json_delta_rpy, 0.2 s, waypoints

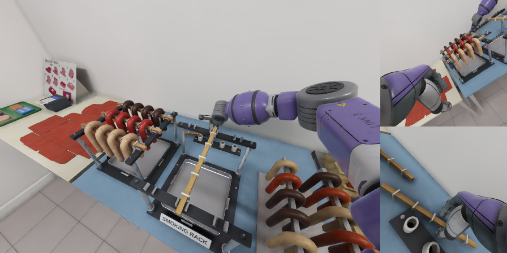R 606 -338 822, -9 5 -99, 87 -48 -11, 29, tips 15 25 125, 24 68 126, 7 69 125, -10 40 66. L 507 403 1118, 0 0 -100, -71 71 0, 30, tips 15 -24 125, 24 -69 125, 6 -69 125, -10 -40 66. Base. Camera 168 -31 1314, 71 -28 -64, -37 -93 0

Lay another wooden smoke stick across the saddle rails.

{"right": {"position": {"x": 0.0, "y": 0.0, "z": -7.0}, "thumb": {"thumb_x": -0.1, "thumb_y": 0.2, "thumb_z": 0.0}, "index": {"index_x": 0.0, "index_y": 0.1, "index_z": 0.0}, "middle": {"middle_x": 0.1, "middle_y": 0.4, "middle_z": 0.5}, "ring": {"ring_x": 0.0, "ring_y": 0.0, "ring_z": 0.1}}, "left": {"position": {"x": 0.1, "y": 0.3, "z": -0.2}, "thumb": {"thumb_x": 0.0, "thumb_y": -0.1, "thumb_z": 0.0}, "index": {"index_x": 0.0, "index_y": 0.5, "index_z": 0.1}, "middle": {"middle_x": 0.0, "middle_y": 0.3, "middle_z": 0.0}, "ring": {"ring_x": 0.0, "ring_y": 0.0, "ring_z": 0.1}}, "base": {"forward": -0.1, "left": 0.1, "turn_left": 0.0}}
